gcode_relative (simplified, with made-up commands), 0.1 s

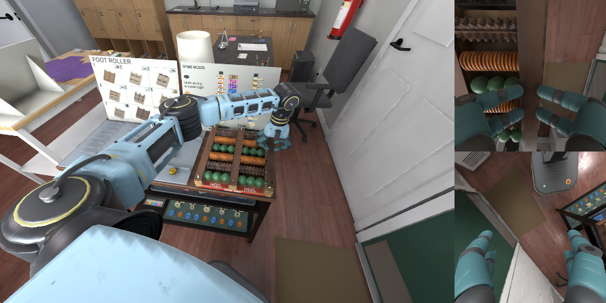R 316 -302 263, 0 0 -100, 16 99 0, 112, tips 19 -66 131, 19 66 131, -19 66 131, -19 -66 131. L 574 134 75, 0 0 -100, 41 -91 0, 17, tips 19 16 109, 19 -17 110, -19 -17 109, -19 16 109. Base. Head 33 49. Camera 119 42 549, 55 36 -75, 55 -84 0

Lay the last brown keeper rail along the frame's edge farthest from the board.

T2 G91 G1 X-0.1 Y0.4 Z-1.4 A0.0 B0.0 C0.0 S1.6
